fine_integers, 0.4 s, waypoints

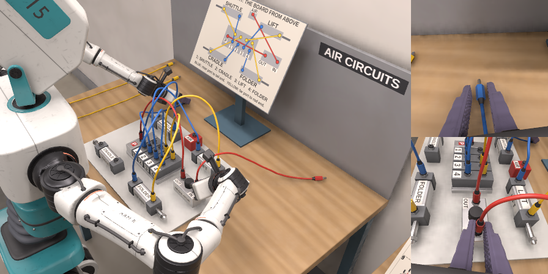R 427 -205 84, 9 72 -69, 99 -12 0, 14. L 703 291 13, 75 19 -64, 25 -97 0, 27. Base. Camera -70 -924 1000, 45 62 -64, 81 -59 0
42682,-20485,8416,-18671,-16503,-8005,1448,70257,29062,1277,-27315,-3481,-12854,2691,0,0,0

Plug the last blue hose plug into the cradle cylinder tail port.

42685,-20498,8141,-18682,-16459,-7924,0,70608,29121,498,-27301,-3494,-12880,0,-35,2,0
